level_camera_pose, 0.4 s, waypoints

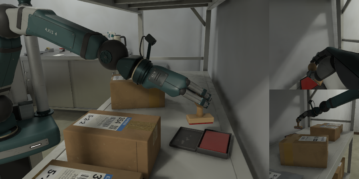R 150 170 480, 77 57 28, 34 0 -94, 25, tips 15 27 125, 23 67 125, 6 66 125. Camera 1206, -1 28 96, 100 4 0
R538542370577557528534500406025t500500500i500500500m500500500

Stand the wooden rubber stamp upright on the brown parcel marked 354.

R515532368578558523528500404011t500510497i501498501m500494498
